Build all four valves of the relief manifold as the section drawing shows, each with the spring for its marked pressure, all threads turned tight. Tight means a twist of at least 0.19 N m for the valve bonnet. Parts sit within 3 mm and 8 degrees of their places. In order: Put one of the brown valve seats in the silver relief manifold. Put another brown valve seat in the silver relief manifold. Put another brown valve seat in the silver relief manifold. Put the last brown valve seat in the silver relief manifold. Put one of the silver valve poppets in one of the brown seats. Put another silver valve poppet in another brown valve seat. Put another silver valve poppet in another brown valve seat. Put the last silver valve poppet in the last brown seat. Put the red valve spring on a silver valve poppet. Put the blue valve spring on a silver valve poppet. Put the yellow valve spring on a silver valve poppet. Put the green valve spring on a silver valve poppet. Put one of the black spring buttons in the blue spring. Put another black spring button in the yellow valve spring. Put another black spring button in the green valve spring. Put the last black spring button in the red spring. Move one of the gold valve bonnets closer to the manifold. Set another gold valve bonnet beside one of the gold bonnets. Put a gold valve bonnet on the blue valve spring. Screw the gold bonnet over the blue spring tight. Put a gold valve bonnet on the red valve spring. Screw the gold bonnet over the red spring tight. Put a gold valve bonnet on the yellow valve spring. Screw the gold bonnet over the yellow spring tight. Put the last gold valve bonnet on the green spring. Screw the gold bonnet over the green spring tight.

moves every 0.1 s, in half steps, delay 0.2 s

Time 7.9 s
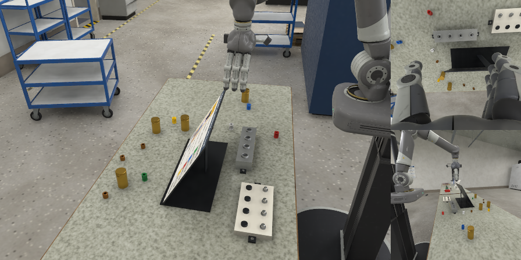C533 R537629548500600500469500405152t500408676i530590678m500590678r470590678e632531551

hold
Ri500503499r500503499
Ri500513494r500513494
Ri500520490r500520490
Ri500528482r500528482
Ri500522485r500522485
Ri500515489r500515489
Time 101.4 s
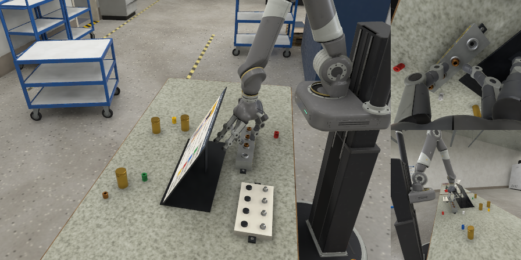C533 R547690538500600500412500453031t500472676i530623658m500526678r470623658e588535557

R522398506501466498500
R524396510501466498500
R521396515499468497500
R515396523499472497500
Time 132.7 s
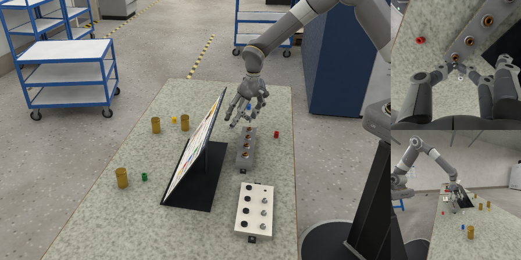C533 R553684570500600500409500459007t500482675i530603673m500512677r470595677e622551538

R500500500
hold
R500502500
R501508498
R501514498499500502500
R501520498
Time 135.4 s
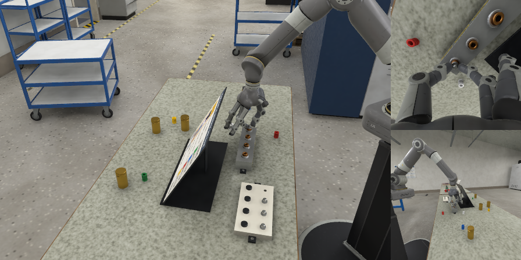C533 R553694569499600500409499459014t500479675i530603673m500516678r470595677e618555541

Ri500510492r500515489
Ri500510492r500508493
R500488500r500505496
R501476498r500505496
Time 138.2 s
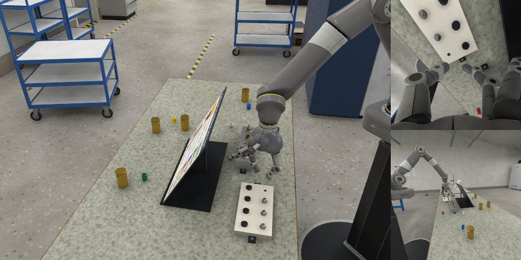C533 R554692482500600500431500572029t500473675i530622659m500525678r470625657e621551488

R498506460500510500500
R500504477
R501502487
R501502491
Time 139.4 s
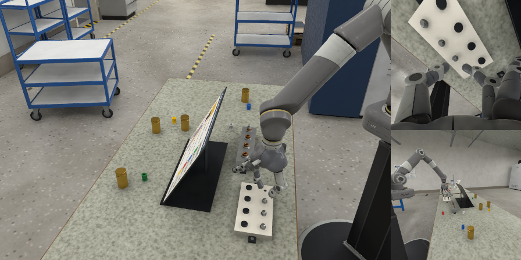C533 R554695466500600500442500582029t500473675i530622659m500525678r470625657e621555477

R499528497
R501526498
R502520501
R500512500
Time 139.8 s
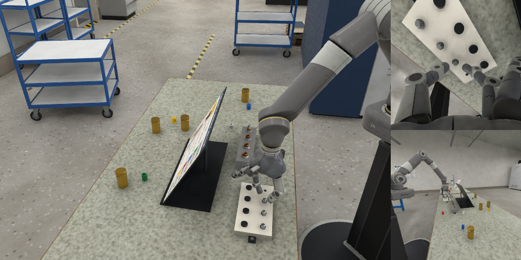C533 R553701465500600500442500582029t500473675i530622659m500525678r470625657e618558476

R500508500
hold
hold
hold
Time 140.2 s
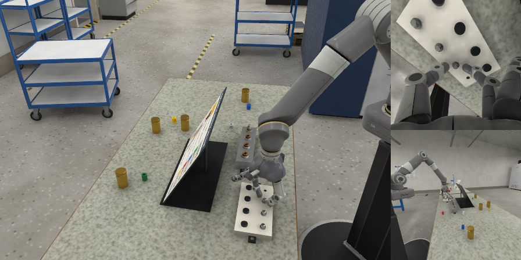C533 R553704465500600500442500582029t500473675i530622659m500525678r470625657e617560476

Rt500504500i500502498m500496500
hold
Rm500496500
Rt500504500i500503497m500496500
Rt500504500m500496500
Rm500496500
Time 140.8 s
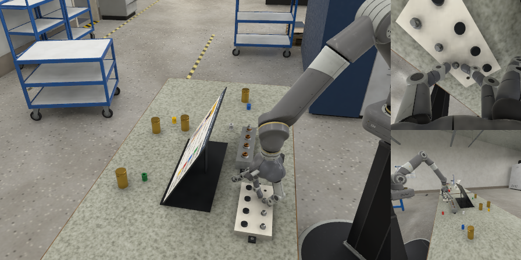C533 R553704465500600500442500582022t500476675i530621660m500522678r470625657e617560476

Rt500504500m500496500
Rt500504500m500496500
Rm500496500
Rt500504500m500495500
Rt500499500m500499500
Rt500502499i500503497m500496498r500498502
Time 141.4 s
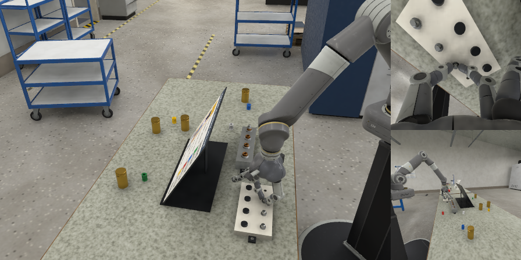C533 R553704465500600500442500582009t500482676i530621660m500515678r470625657e617560476

R500502500t500504498i500499500m500492496r500493506
Rt500507497i500495504m500489495
R500496500i500493506r500492506
R500486500i500494504r500492506
R502478501i500496503r500492506
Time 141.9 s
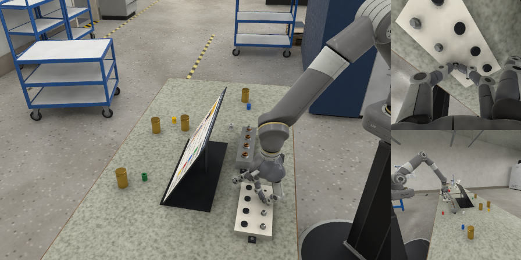C533 R553704465500600500442500582007t500483675i530615665m500513677r470619662e617560476

R502474501i500496502r500492505
R498474511i500494504r500492505
R497476528500498500500i500496502r500492505
R497478552i500494503m500491497r500492505
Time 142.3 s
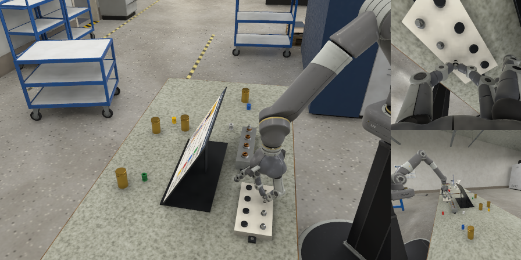C533 R554699466500600500442500582007t500483675i530609669m500513677r470609668e619558476

R496474574i500496502r500492505
R497474589500498500500i500495503r500493504
R494472596i500494503
R496474597500498500500
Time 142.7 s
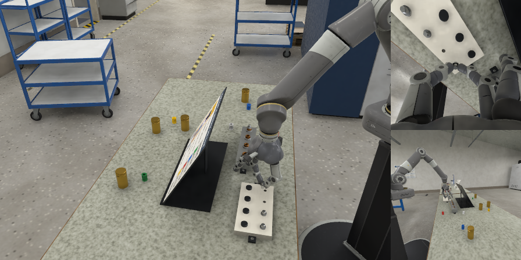C533 R553694479500600500441500581007t500483675i530603673m500513677r470600674e620554483

R495476595500498500500
R496482593501498498500t500507498i500497501
R499488597501498498500
R499490599
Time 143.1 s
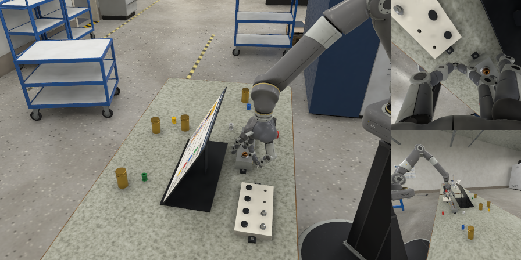C533 R551689500499600500440500580007t500483675i530597675m500513677r470597676e621549494

R500490602
R498490601
R497490603
R498490601
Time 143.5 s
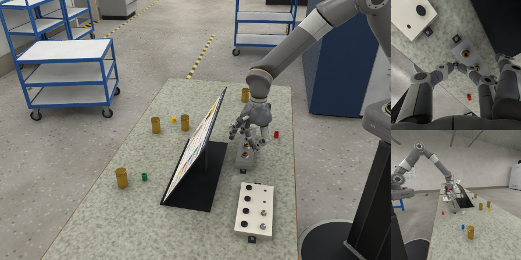C533 R551686522500600500439500579007t500483675i530595676m500513678r470597676e620548504

R500490598
R499492585
R498494566
R500498544
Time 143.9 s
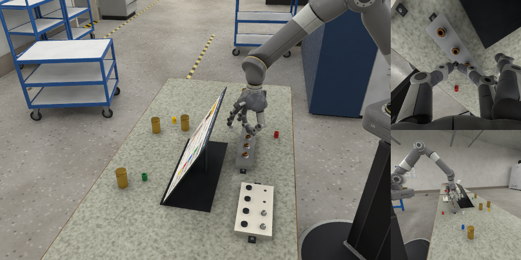C533 R551684544500600500439500579007t500483675i530595676m500513678r470597676e618549514

R500500528
R500500516
R499500509
R500502504
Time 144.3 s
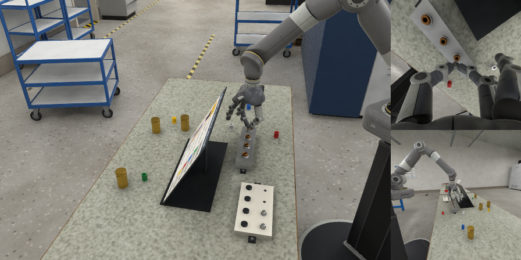C533 R550684554500600500439500579007t500483675i530595676m500513678r470597676e617551519

hold
R500500500
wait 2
R498506499
R499512497
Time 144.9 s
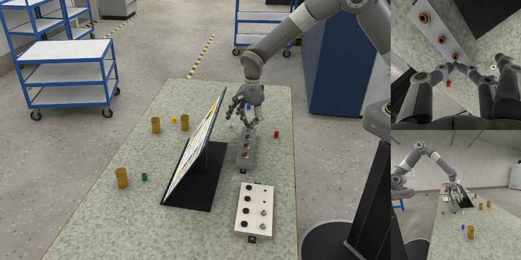C533 R550684555500600500439500579007t500483675i530595676m500513678r470597676e617551519

R499518497
R499522497498500499500
R499520497
R500514500
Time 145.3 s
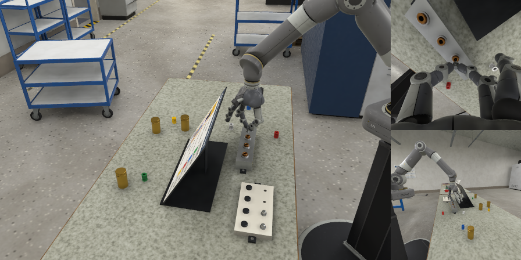C533 R550687554500600500439500579007t500483675i530595676m500513678r470597676e615552519

R500512500
R501510498
R500512500
R500512500
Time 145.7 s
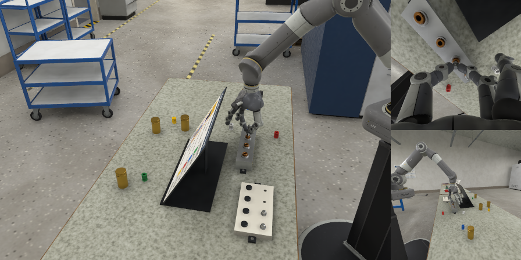C533 R550691554501600499439501579007t500483675i530595676m500513678r470597676e613554520

R500512500
R500512500
R501508498
hold
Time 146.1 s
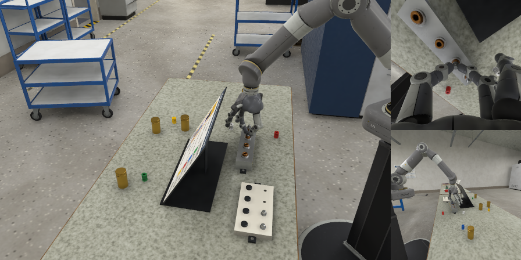C533 R550694554501600499439501579007t500483675i530595676m500513678r470597676e612555520

R500500500
R500500500
hold
Rt500505498i500499500m500493497
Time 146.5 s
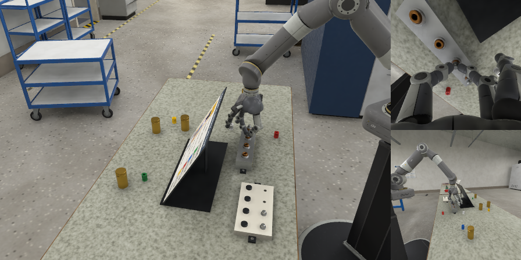C533 R550694554501600499439501579007t500483675i530595676m500514678r470597676e611556521

Rt500502499i500499500m500497499
Rt500499500i500501500m500501500
Rt500498500i500501500m500502500
Rt500496500m500503500
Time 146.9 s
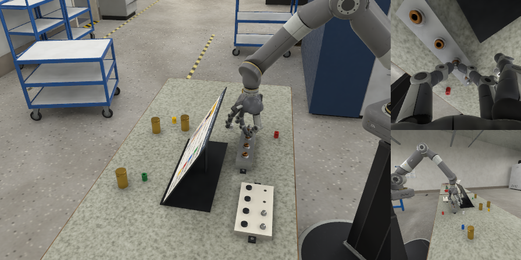C533 R550694554501600499439501579008t500483675i530594676m500514678r470597676e611556521

Rt500495500m500504500
Rt500491500i500514492m500509500r500513492
Ri500518489r500516490
Ri500523485r500516490
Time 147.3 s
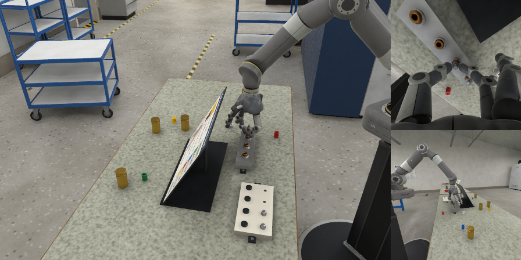C533 R550694554501600499439501579016t500479675i530596676m500518678r470598676e611556520

Ri500517488m500503500r500516489
R500498500i500512491r500512491
R500486500r500509493
R501474498i500503497r500504496
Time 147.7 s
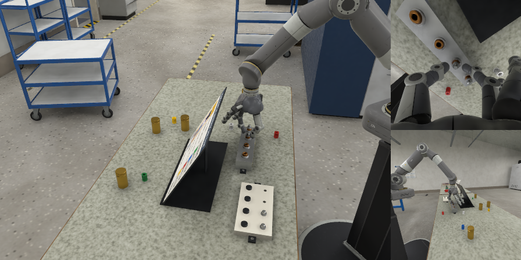C533 R550694554501600499439501579029t500473675i530620661m500525678r470618663e611556521

R501472491r500503497
R498476480i500501499
R495478458500498500500r500504496
R493480433500496500500
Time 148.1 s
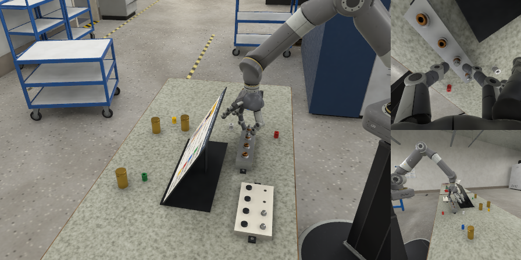C533 R550689552500600499439501579030t500473675i530624657m500525678r470621660e614553519

R493480413500494500500
R493480398500492500500r500503497e519484460
R490480394500492500500e519486460
R493484394500490500500e514490460
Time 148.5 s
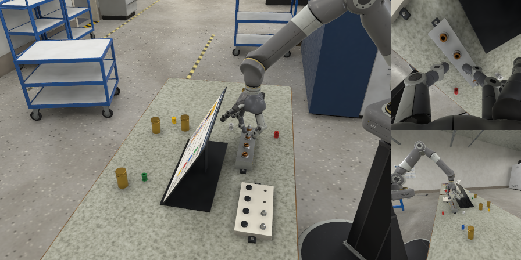C533 R549685536500600499436501577030t500473675i530624657m500525678r470621660e617550513

R496492393500488500500
R498500392500488500500r500503497
R503514393501488498500
R506524395500488500500
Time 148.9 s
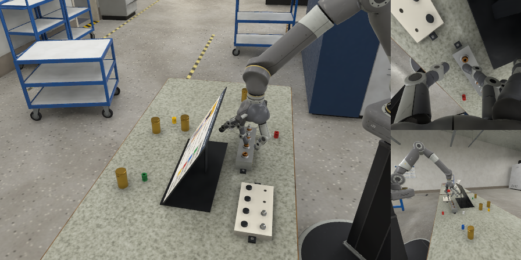C533 R547682512499600500431500572030t500473675i530624657m500525678r470620661e621547504

R505526396498486499500r500503497
R505524396498486499500
R505522394500488500500r500503497
R505518394499488502500r500506494
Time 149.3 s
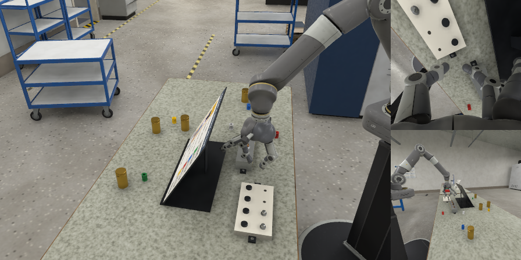C533 R549687489501600500424501565030t500473675i530624657m500525678r470619662e621549494

R504516395499490502500
R502516402499490502500r500507494
R503516416500492500500
R503512437500496500500r500503497
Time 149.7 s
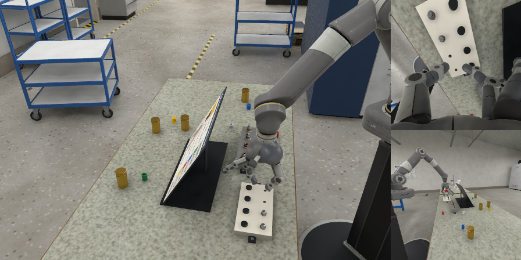C533 R550691466500600500419500558030t500473675i530624657m500525678r470619662e620553483

R501508459r500503497
R500506477
R501506487r500505496
R500504493
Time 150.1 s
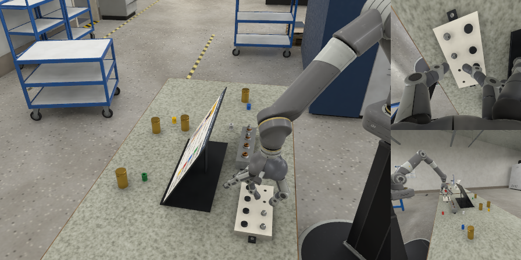C533 R550693453500600500417500556030t500473675i530624657m500525678r470621661e620557476

hold
R500500500r500501499
hold
hold
R500506500
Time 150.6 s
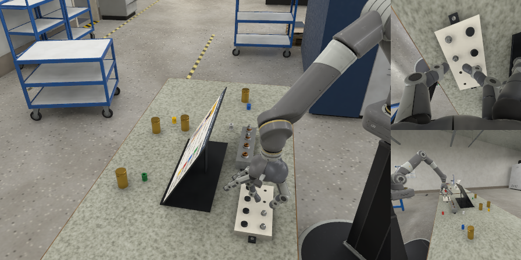C533 R550694451500600500417500556030t500473675i530624657m500525678r470625657e619558475

R500516500
R498524499
R499528497
R501530498
R500526500
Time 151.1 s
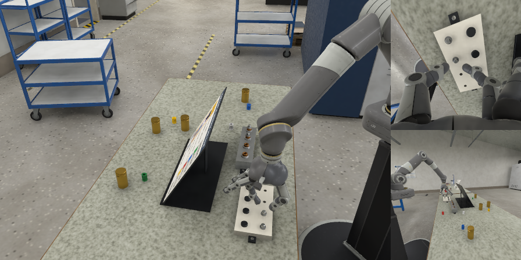C533 R550697451500600500417500556030t500473675i530624657m500525678r470625657e618560474

R500518500
R500512500
R500508500
R500506500
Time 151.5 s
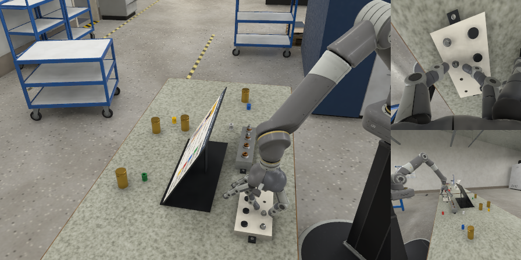C533 R550703451500600500417500556030t500473675i530624657m500525678r470625657e616563473

hold
hold
hold
Rt500504500m500495500
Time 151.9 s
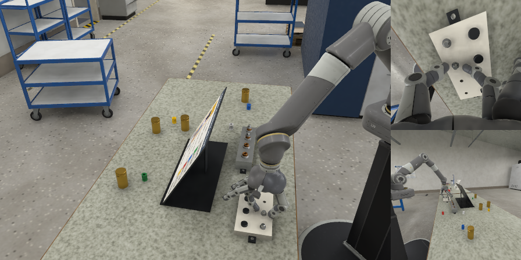C533 R550704451500600500417500556030t500473675i530624657m500525678r470625657e615564473

hold
hold
Rt500504500m500495500
Rt500504500m500495500
hold
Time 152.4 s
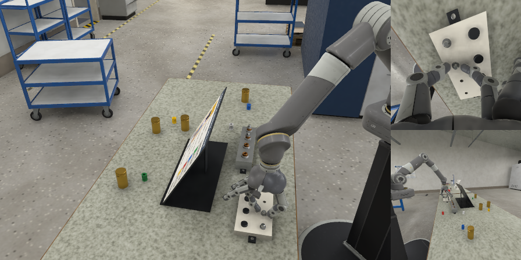C533 R550704451500600500417500556022t500476675i530624657m500521678r470625657e615564473

Rt500504500m500495500
Rm500495500
Rt500504500m500495500
Rt500504501m500495500
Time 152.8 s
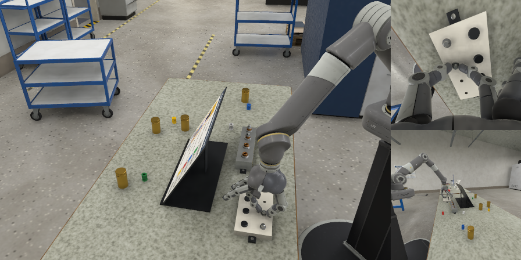C533 R550704451500600500417500556014t500479675i530624657m500516678r470625657e615564473

Rt500501500m500497499
Rt500503499i500497503m500493497r500497503
Rt500505497i500493506m500489495r500493506
Rt500506497i500493506m500489495r500493506
R502494501t500508497i500492506m500488495r500492506
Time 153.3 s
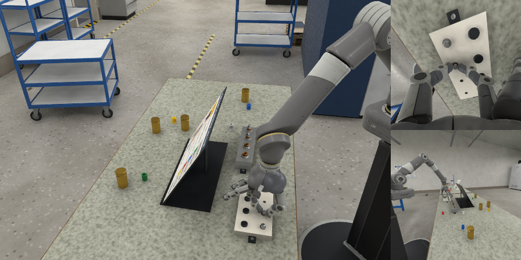C533 R550704451500600500417500556008t500482676i530623658m500513678r470624658e615564473

R502486501i500492506r500492506
R500478500i500492506r500492506
R500474500i500492505r500492505
R501474510i500492505r500492505
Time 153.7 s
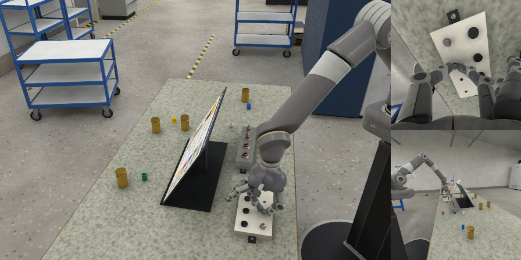C533 R550702451500600500417500556007t500482675i530614665m500512678r470614665e616563473

R500480528i500492505r500492505
R497482552i500492505r500492505
R498480575i500492504r500492504
R496476590
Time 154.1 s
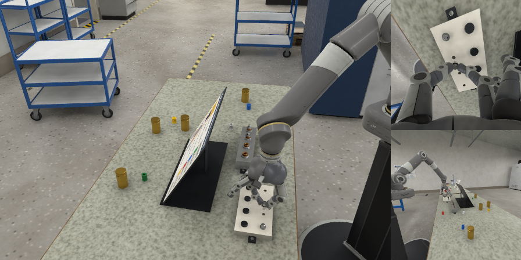C533 R550697455500600500417500555007t500482675i530605672m500512678r470605672e618559475

R496478597i500496502
R497478600i500496502r500496501
R497478600
R497480596
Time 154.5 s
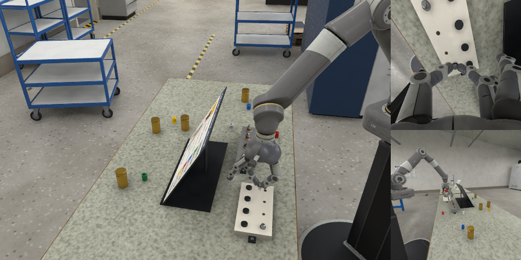C533 R549693473500600500417500556007t500482675i530598675m500512678r470598675e618554485

R497482589
R498486587
R496488593
R497488600
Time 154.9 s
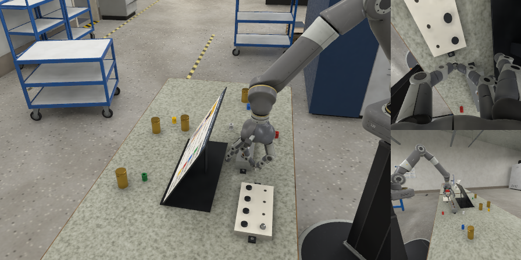C533 R549689494500600500417500556007t500482675i530595676m500512678r470594676e619550495

R496486602
R495486599
R497490596
R500492583
